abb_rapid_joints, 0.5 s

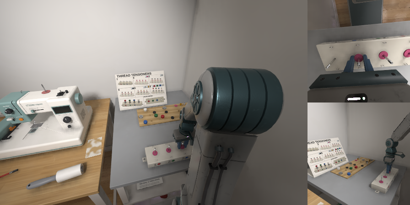R joints 17 6 -6 135 1 39 -23, 360 -125 57, 0 0 -100, 2 100 0, 27. Torso joints 444. Base. Camera 9 128 633, 79 -20 -57, -25 -97 0
MoveAbsJ [16.6,5.7,-6.4,135.4,1.2,38.9,-22.7], vmax, fine, tool0;
g_MoveTo 26.9;
Set_torso [444.1];
Set_base [0.0,0.0,0.0];

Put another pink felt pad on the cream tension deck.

MoveAbsJ [16.6,6.3,-6.3,135.7,1.4,38.0,-22.8], vmax, fine, tool0;
g_MoveTo 41.9;
Set_base [0.2,0.0,0.0];
